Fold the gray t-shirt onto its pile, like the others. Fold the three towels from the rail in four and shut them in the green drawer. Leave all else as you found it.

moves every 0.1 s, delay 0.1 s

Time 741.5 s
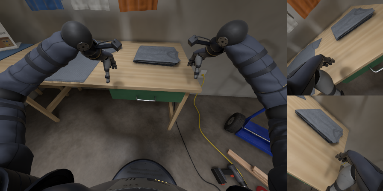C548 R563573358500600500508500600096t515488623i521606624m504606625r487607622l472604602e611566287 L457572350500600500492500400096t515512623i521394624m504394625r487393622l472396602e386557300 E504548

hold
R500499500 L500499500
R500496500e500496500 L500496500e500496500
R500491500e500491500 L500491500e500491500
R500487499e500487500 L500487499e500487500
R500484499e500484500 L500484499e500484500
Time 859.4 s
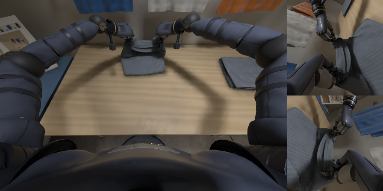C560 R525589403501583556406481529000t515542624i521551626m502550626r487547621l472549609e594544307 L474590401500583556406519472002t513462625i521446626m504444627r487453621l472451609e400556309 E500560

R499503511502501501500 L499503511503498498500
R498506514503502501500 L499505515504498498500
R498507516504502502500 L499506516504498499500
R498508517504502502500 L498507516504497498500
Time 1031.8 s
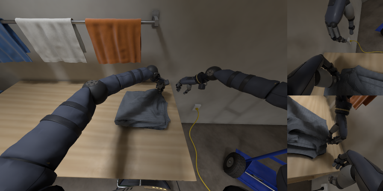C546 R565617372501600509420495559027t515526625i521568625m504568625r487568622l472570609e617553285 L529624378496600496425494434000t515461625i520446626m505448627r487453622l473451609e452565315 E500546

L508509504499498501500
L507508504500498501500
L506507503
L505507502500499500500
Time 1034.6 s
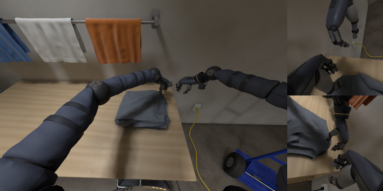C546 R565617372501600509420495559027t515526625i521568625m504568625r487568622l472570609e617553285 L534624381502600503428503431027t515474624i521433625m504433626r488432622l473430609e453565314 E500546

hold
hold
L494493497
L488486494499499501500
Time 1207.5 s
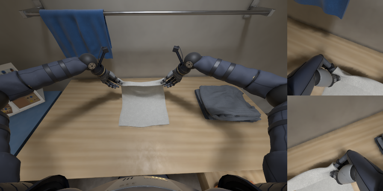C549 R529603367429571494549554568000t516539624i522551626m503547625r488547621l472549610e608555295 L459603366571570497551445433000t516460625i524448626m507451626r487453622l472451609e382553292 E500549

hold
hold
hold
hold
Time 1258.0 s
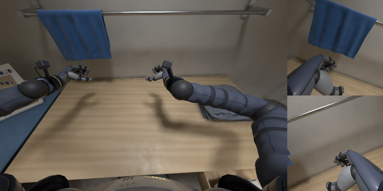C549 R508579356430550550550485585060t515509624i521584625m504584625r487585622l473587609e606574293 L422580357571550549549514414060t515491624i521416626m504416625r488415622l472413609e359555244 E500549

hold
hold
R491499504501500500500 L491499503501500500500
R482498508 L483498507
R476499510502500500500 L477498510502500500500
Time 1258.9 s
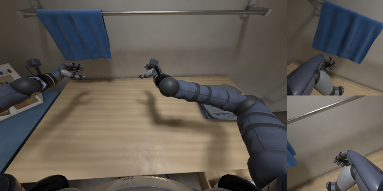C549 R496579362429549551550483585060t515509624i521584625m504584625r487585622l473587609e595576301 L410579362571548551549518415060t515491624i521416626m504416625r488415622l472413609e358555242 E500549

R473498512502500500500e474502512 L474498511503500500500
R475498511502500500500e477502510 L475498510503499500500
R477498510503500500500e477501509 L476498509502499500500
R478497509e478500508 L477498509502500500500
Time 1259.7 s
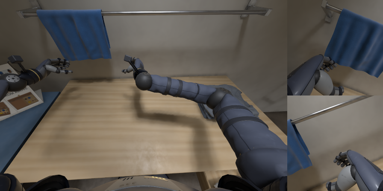C549 R472576372429545554549476584060t515509624i521584625m504584625r487585622l473587609e571577310 L387576371571545555551523417060t515491624i521416626m504416625r488415622l472413609e359556246 E500549

R469497514503500501500 L470499512503500500500
R472497512502500500500 L472496511503499501500
R475497511502500500500 L475498510503499501500
R477497510502500500500 L478497509
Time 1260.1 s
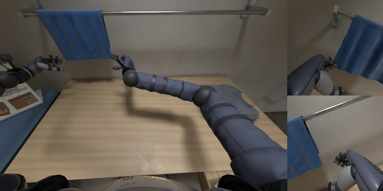C549 R459575378428543555548473583060t515509624i521584625m504584625r487585622l473587609e558576313 L374576377570542557551526418060t515491624i521416626m504416625r488415622l472413609e360562250 E500549

R482498508502500500500e481495501 L482499507501499500500e504512511
R490499504 L490499504e503509506
Le501503502
L501498500501500500500
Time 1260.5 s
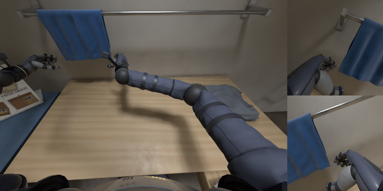C549 R451575382428541556548471583060t515509624i521584625m504584625r487585622l473587609e550574313 L366575380570541558551528419060t515491624i521416626m504416625r488415622l472413609e362567255 E500549

hold
hold
R500500507 L500501507
R500499513 L500501514
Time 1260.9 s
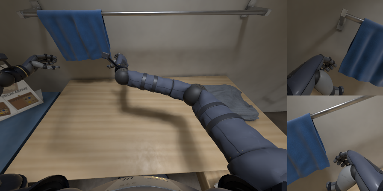C549 R451575382428541556548471583060t515509624i521584625m504584625r487585622l473587609e550574313 L366575380570541559551529419060t515491624i521416626m504416625r488415622l472413609e362567255 E500549

R499499517 L502502518
R498499519 L502502519
R497499519e492493501 L502501519
R496499518e492487502 L503500519
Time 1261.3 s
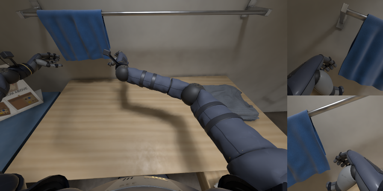C549 R450575389428541556548471583060t515509624i521584625m504584625r487585622l473587609e547573313 L367576387570541559551529419060t515491624i521416626m504416625r488415622l472413609e365570263 E500549

R494499517e489485502 L505500518
R492499516e485482502 L508500517
R489499514e483483500 L511500514
R485499511e478489498 L514500512
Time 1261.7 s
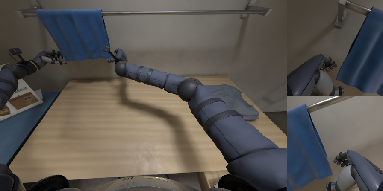C549 R448574397428541556548471583060t515509624i521584625m504584625r487585622l473587609e542567314 L369576395570541559551529419060t515491624i521416626m504416625r488415622l472413609e369571271 E500549

R484500508500500500500e478495496 L515500509
R486500506 L514499507
R493499503 L509499504499500500500
hold
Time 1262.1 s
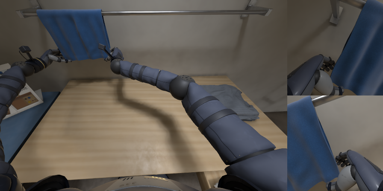C549 R441574401428541556548471583060t515509624i521584625m504584625r487585622l473587609e533564313 L375576400570541559551529419060t515491624i521416626m504416625r488415622l472413609e371571275 E500549

R501499500
hold
hold
hold
R500500500
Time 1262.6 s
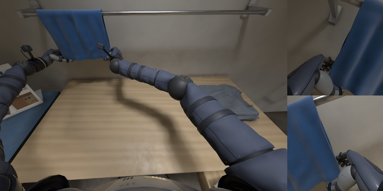C549 R441574401428541556548471583060t515509624i521584625m504584625r487585622l473587609e532563313 L376576400570541558551528419060t515491624i521416626m504416625r488415622l472413609e371571275 E500549

L500500499
hold
L500500500
R500500500
hold
Rt500505500i500495500m500495500r500495500l500494500 Lt500493500i500505500m500505500r500505500l500505500
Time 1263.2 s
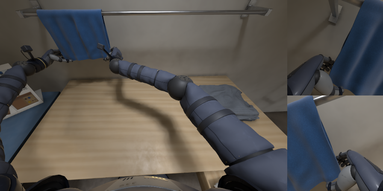C549 R440574401428541556548471583060t515509624i521584625m504584625r487585622l473587609e532563313 L375576400570541558551528419060t515491624i521416626m504416625r488415622l472413609e371571275 E500549

hold
Rt500505500i500495500m500495500r500495500l500495500 Li500505500m500505500r500505500l500505500
Rt500504500i500495500m500495500r500495500l500495500 Lt500496500i500505500m500505500r500505500l500505500
Rt500504500i500495500m500495500r500495500l500494500 Lt500497500i500505500m500505500r500505500l500505500
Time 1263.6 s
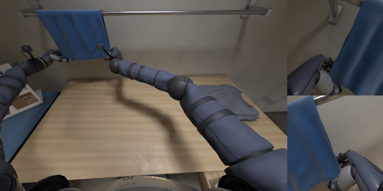C549 R440574401428541556548471583050t515514624i521579625m504579625r488579622l473581609e532563313 L375576400570541558551528419048t515484624i521421626m504421625r488420622l472419609e371571275 E500549

Rt500504500i500495500m500495500r500495500 Lt500497500i500505500m500505500r500505500l500505500
Rt500504500i500496500m500495500r500495500l500495500 Lt500497500i500506500m500505500r500505500l500505500
Rt500504500i500496500m500496500r500495500l500495500 Lt500497500i500506500m500505500r500505500l500505500
Rt500504500i500496500m500496500r500495500l500495500 Lt500496500i500506500m500505500r500505500l500505500
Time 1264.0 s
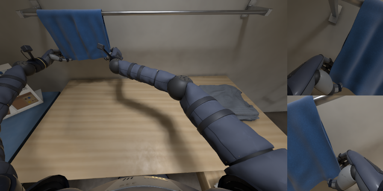C549 R440574401428541556548471583040t515518624i521573625m504573625r488573622l473574609e532563313 L375576400570541558551528419038t515481624i521428626m504427625r488427622l472426609e371571275 E500549

Rt500504500i500496500m500496500r500495500l500495500 Lt500496500i500506500m500505500r500505500l500505500
Rt499504500i500496500m500496500r500495500l500495500 Lt500496500i500506500m500505500r500505500l500505500
Rt499505500i500496500m500496500r500495500l500495500 Lt500496500i500506500m500505500r500505500l501505500
Rt500505500i500496500m500496500r500495500l500495500 Lt500496500i500506500m500505500r500505500l501505500
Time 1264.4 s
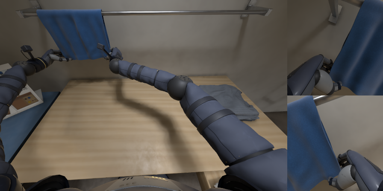C549 R440574401428541556548471583030t515523624i521568625m504568625r488567622l473567609e532563313 L375576400570541558551528419027t515476624i521435626m504433625r488433622l472432609e371571275 E500549

Rt500505500i500496500m500496500r500495500l500495500 Lt500496500i500506500m500505500r500505500l500505500
Rt500505500i500496500m500496500r500495500l500495500 Lt500496500i500506500m500505500r500505500l500505500
Rt500505500i500496500m500496500r500495500l500495500 Lt500496500i500506500m500505500r500505500l500505500
Rt500505500i500496500m500495500r500495500l500495500 Lt500496500i500506500m500505500r500505500l500505500
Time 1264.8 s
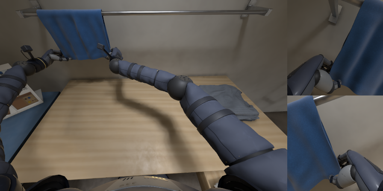C549 R440574401428541556548471583020t515529625i521564625m504563625r488561622l472561609e532563313 L375576400570541558551528419016t515472624i521442626m504439625r488439622l472438609e371571275 E500549

Rt500505500i500496500m500495500r500495500l500495500 Lt500495500i500507499m500505500r500505500l500505500
Rt500505500i500496500m500495500r500495500l500495500 Lt500495500i500507499m500505500r500505500l500505500
Rt500505500i500496500m500495500r500495500l500495500 Lt500495500i500506499m500505500r500505500l500505500
Rt500505500i500495500m500495500r500495500l500495500 Lt500495500i500504499m500505500r500506500l500505500
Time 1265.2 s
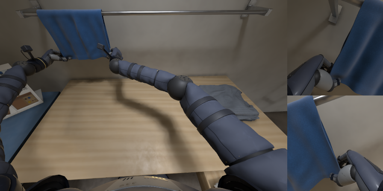C549 R440574401428541556548471583009t515535625i521559625m504557625r488555622l472555609e532563313 L375576400570541558551528419005t515467624i521450626m504445625r488445622l472444609e371571275 E500549

Rt500505500i500495500m500495500r500495500l500495500 Lt500494500m500505500r500506500l500505500
Rt500505500i500495500m500495500r500494500l500496500 Lt500493500m500505500r500506500l500505500
Rt500506500i500495500m500495500 Lt500492500m500505500
Rt500508499i500494499m500494499 Lt500490497i499506498m500502499
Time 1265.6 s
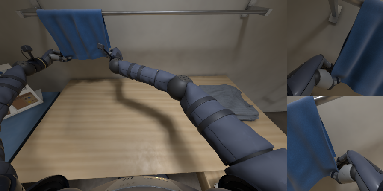C549 R440574401428541556548471583001t515538625i521555626m504552626r487548622l472550609e532563313 L375576400570541558551528419001t515465626i522449626m504450626r488452622l472450609e371571275 E500549

Rt500508499i500492498m500494499 Lt502477491i498513494m500507496
Rt500511497i500493498m500497498 Lt504465484i497520491m501510494
Rt502524491i499487495m501493496 Lt504462482i497521490m501511494
Rt503535484i498481492m501490494 Lt504463482
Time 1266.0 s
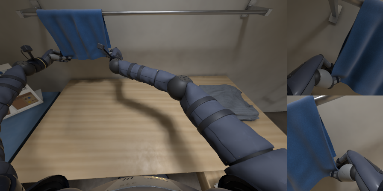C549 R440574401428541556548471583000t515538626i521554627m504551626r488547622l472549609e532563313 L375576400570541558551528419000t515464625i522450626m504452625r488453622l472451609e371571275 E500549

Rt504538481i498479490m501489494
hold
hold
hold
hold
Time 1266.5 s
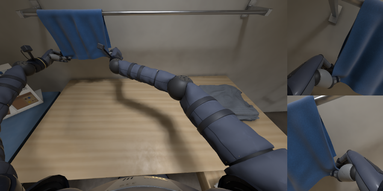C549 R440574401428541556548471583000t515540626i520554626m504549625r488547622l472549609e532563313 L375576400570541558551528419000t515463625i521450626m505452625r488453622l472451609e371571275 E500549

R500497492 L500496492
R501493484 L501492485
R502490480499500500500 L501489480e486487478
R502489480 L501488479499500500500e487486478
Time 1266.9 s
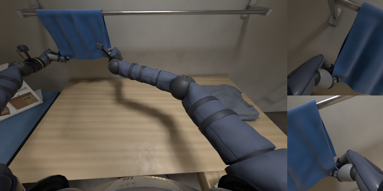C549 R441572397428541556548472583000t515540626i520554626m504549625r488547622l472549609e534564313 L376574396570541558551528419000t515463625i521450626m505452625r488453622l472451609e369570271 E500549

R502489480 L500487479
R502489480499499500500 L501488479499500500500
R502488479e510493503 L501487479
R502487477499500500500e510492502 L501485478
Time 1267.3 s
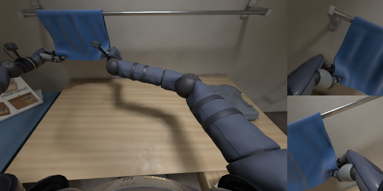C549 R441568388428542555548473584000t515540626i520554626m504549625r488547622l472549609e539563314 L376569387569542558552527419000t515463625i521450626m505452625r488453622l472451609e363564261 E500549

R503486477e509491502 L501483476499500500500
R503484477499500500500e509486502 L501483476
R503483477498500500500 L502482477498501500500
R503482477497500500500e507480502 L502480477498501500500
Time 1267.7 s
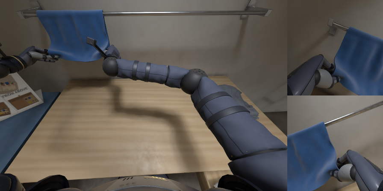C549 R443562378428543555548474584000t515540626i520554626m504549625r488547622l472549609e543559315 L376562377569543558552526419000t515463625i521450626m505452625r488453622l472451609e360559251 E500549

R504480477497500500500 L503479476497500500500
R505478476497500500500e508475500 L503477475497500500500
R506477475497499500500 L504476475497501500500
R506476475497500499500 L505475476497501500500
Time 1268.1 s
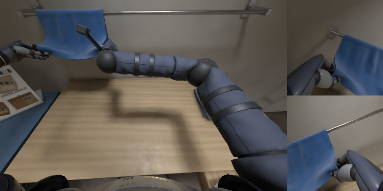C549 R444552367428545553548478585000t515540626i520554626m504549625r488547622l472549609e546549316 L377552366569545556552523418000t515463625i521450626m505452625r488453622l472451609e358552241 E500549

R507475476496500499500 L506474476497500500500
R507474476496500500500 L507474476496500500500
R508473477497500500500e504481498 L507474476496500500500
R508472477497500500500e505473496 L508472476497501500500
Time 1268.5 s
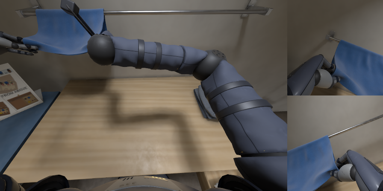C549 R447541356428548550548482586000t515540626i520554626m504549625r488547622l472549609e548542315 L380541355569548554552518417000t514463625i521450626m505452625r488453622l472451609e358548233 E500549

R509471477496500500500e504473495 L508471476497501500500
R509471477496500499500e503478495 L508472477496500500500
R509471478497500499500e502481495 L508471479496500500500
R509471479497500500500e502483495 L508471480496500500500
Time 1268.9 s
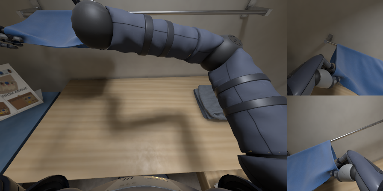C549 R451529346428551548548486587000t515540626i520554626m504549625r488547622l472549609e549532314 L383529345569551551552514416000t514463625i521450626m505452625r488453622l472451609e358546228 E500549

R509471480496500500500e501483495 L508471480496501500500
R509471481495500500500e502481494 L509471480496501500500
R509471482495499500500e506471489 L509471481496500500500
R510471482496500500500e510465485 L509471482496500500500
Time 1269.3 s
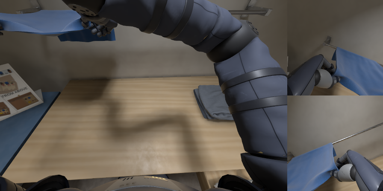C549 R455517338428553544548492588000t515540626i520554626m504549625r488547622l472549609e550524311 L386517336569554548552509415000t514463625i521450626m505452625r488453622l472451609e358547230 E500549

R511471482496500500500e510465483 L509472483495501500500
R510472483495500499500e510468482 L510472483495501499500
R510472485495500500500e509471482 L511472484496500500500e506497543
R510472485496500500500e509473481 L511472485496500500500e508489540
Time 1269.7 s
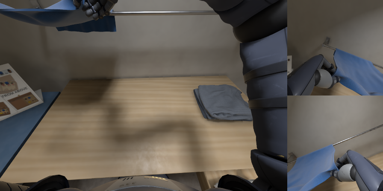C549 R459504330428557541548498588000t515540626i520554626m504549625r488547622l472549609e554509304 L390504328570556544552503415000t514463625i521450626m505452625r488453622l472451609e359549245 E500549

R511472485496500500500e510474480 L511472486495501500500e510483537
R512473485496500500500e510475479 L512473486496501500500e511479531
R511474486496500500500e508478480 L512474487496500500500e510476520
R510474488496500499500e505483483 L510475488496500500500e509473511
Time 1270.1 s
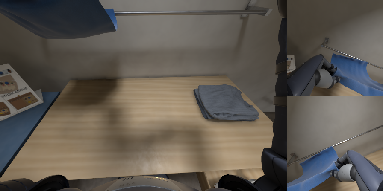C549 R464493323428559537548503588000t515540626i520554626m504549625r488547622l472549609e558498295 L395493322570559540552497414000t514463625i521450626m505452625r488453622l472451609e363543261 E500549

R510475488496499499500e505484483 L509475488496500500500e508472507
R509476489497499500500e506484482 L509476489497500500500e509473505
R509477490497500500500e503487484 L510477489497500500500e509474504
R510478491497500500500e500490487 L511478490497500500500e509474502
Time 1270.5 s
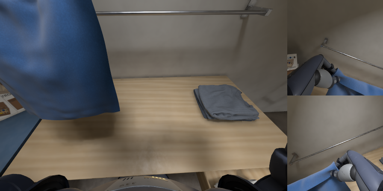C549 R468482318428561533547508588000t515540626i520554626m504549625r488547622l472549609e560490287 L399482317570561537552493415000t514463625i521450626m505452625r488453622l472451609e367531264 E500549

R509479492497500500500e501489486 L510479492497500500500e508475497
R509480492497500500500e502488483 L508480493497500500500e507475492
R508481492498500500500e501490486 L507481492498500500500e506477490
R507483493498500500500 L507483492498500500500e506480490
